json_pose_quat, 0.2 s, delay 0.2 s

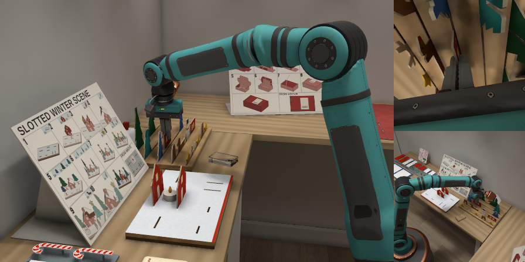R 772 -229 66, 2 -17 -99, 97 25 -2, 2. Base. Camera 104 933 548, 41 -85 -33, -90 -43 0
{"arm": {"position": [0.772, -0.229, 0.066], "rotation": [0.061, 0.611, 0.787, -0.059], "gripper": 0.002}, "base": [0.000, 0.000, 0.000]}

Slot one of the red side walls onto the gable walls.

{"arm": {"position": [0.756, -0.199, 0.166], "rotation": [0.067, 0.555, 0.827, -0.053], "gripper": 0.000}}
